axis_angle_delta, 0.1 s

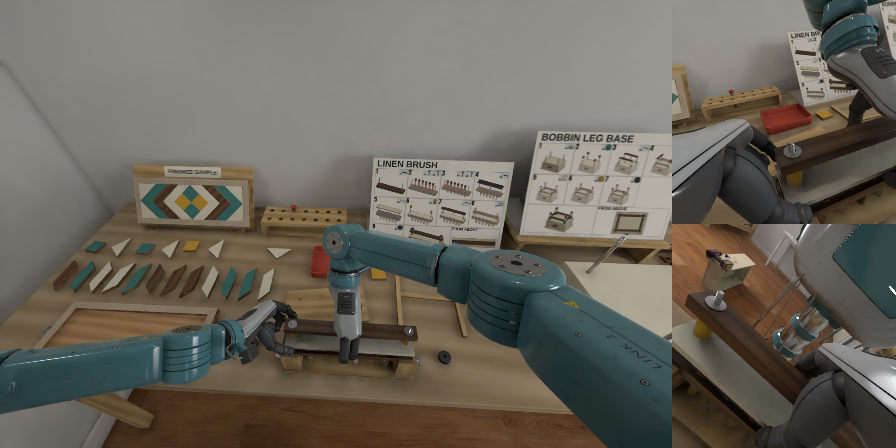R 389 -9 858, 0 0 -100, -100 -1 0, 50, tips 16 14 124, 21 79 126, 5 79 125. L 392 115 862, 1 -58 -82, -100 -1 0, 33, tips 15 -14 124, 16 -78 126, 6 -45 63. Base. Camera 133 5 1425, 74 4 -67, 5 -100 0

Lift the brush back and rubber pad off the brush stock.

right position: -0.1 0.0 0.3; rotation: -0.30 -0.02 0.95 0.1; gripper: 3.6; thumb: 0.2 2.4 -0.4; index: -0.1 -1.4 -0.2; middle: -0.1 -0.6 -0.1
left position: 0.0 0.1 0.2; gripper: 1.8; thumb: 0.2 -2.5 -0.5; index: 0.2 2.2 -0.4; middle: 0.0 0.0 0.0
base: 0.0 0.0 0.0
